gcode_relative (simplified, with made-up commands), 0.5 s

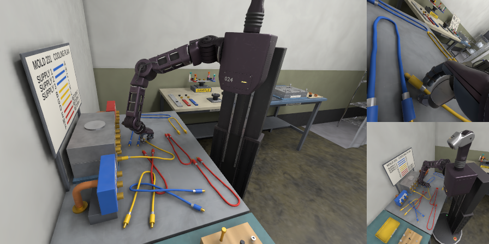R 217 -428 13, -7 -8 -99, -100 2 7, 26, tips 13 20 104, 20 59 105, 5 59 105, -8 34 56, -18 33 50. Base. Camera 818 218 572, -75 -49 -44, -57 82 7

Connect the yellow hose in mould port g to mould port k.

G91 G1 X0.0 Y0.0 Z0.0 A0.0 B0.0 C0.0 S12.5
M100 (thumb) 0.4 5.5 0.0
M100 (index) -0.4 -7.9 -0.1
M100 (middle) -0.1 -10.1 0.2
